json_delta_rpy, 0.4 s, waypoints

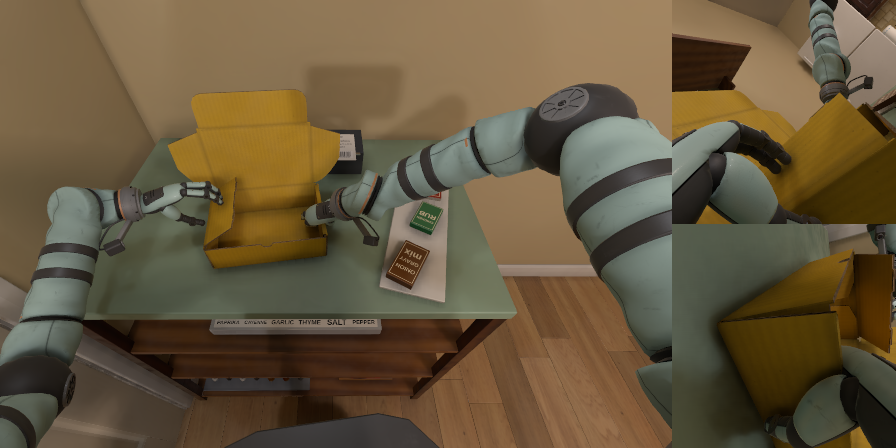R 571 -33 16, 53 -4 -85, 4 100 -2, 4, tips 9 30 103, 17 46 103, 3 48 104. L 562 193 91, 14 -65 -74, -25 70 -67, 53, tips 12 -7 105, 18 -71 105, 3 -73 105. Base. Camera 121 -8 536, 64 -9 -76, -12 -99 1

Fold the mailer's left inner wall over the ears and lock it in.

{"right": {"position": {"x": 0.8, "y": -1.2, "z": -8.4}, "rotation": {"roll": 0.3, "pitch": -0.5, "yaw": 0.3}, "grip": 0.00, "thumb": {"thumb_x": 5.2, "thumb_y": 18.5, "thumb_z": -6.9}, "index": {"index_x": 0.2, "index_y": -7.8, "index_z": -2.7}, "middle": {"middle_x": 0.4, "middle_y": -3.8, "middle_z": -1.5}}, "left": {"position": {"x": 7.2, "y": -9.9, "z": -4.8}, "rotation": {"roll": 9.6, "pitch": -1.2, "yaw": -8.4}, "grip": 0.67, "thumb": {"thumb_x": 0.1, "thumb_y": 0.2, "thumb_z": 0.0}, "index": {"index_x": 0.2, "index_y": -1.4, "index_z": 0.7}, "middle": {"middle_x": 0.4, "middle_y": 0.8, "middle_z": 0.0}}, "base": {"forward": 0.0, "left": -0.1, "turn_left": 0.0}}
